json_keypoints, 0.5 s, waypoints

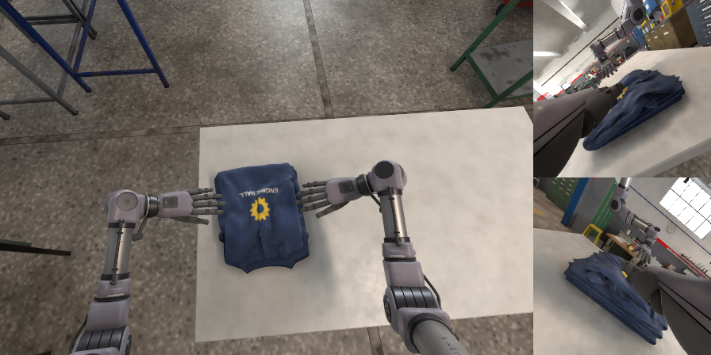R 415 -200 84, -3 29 -96, -11 95 29, 28, tips 55 104 74, 30 141 100, 5 153 102, -20 145 98, -44 122 85. L 400 216 85, 3 -27 -96, -11 95 -28, 29, tips 56 -104 74, 30 -143 97, 5 -153 102, -20 -145 97, -44 -122 85. Base. Camera 216 -2 870, 36 -2 -93, -4 -100 0
{"right": {"points": [418.9, -234.7, 198.9, 418.1, -223.2, 77.1, 412.8, -177.4, 91.0], "thumb": [55.5, 103.8, 74.1], "index": [30.0, 141.1, 99.9], "middle": [5.0, 153.0, 102.4], "ring": [-20.1, 144.5, 97.6], "little": [-44.2, 121.8, 85.5]}, "left": {"points": [396.3, 249.3, 200.6, 396.9, 240.0, 78.5, 402.5, 192.9, 92.1], "thumb": [55.7, -103.7, 74.1], "index": [30.3, -143.1, 97.3], "middle": [5.0, -153.2, 101.9], "ring": [-20.1, -144.8, 97.4], "little": [-44.3, -122.1, 85.5]}, "base": [0.0, 0.0, 0.000]}

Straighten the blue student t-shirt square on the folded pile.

{"right": {"points": [361.3, -189.3, 173.4, 358.2, -162.6, 53.9, 353.2, -118.4, 73.9], "thumb": [55.3, 103.7, 74.1], "index": [30.1, 144.0, 96.0], "middle": [5.0, 152.7, 102.6], "ring": [-20.1, 144.3, 96.8], "little": [-44.6, 121.7, 85.6]}, "left": {"points": [324.1, 201.7, 172.2, 326.6, 176.1, 52.5, 332.0, 131.6, 72.2], "thumb": [55.8, -103.8, 74.2], "index": [29.9, -142.4, 97.9], "middle": [5.0, -153.0, 101.9], "ring": [-20.0, -144.4, 97.4], "little": [-44.2, -121.9, 84.7]}, "base": [-0.1, 0.0, 0.000]}
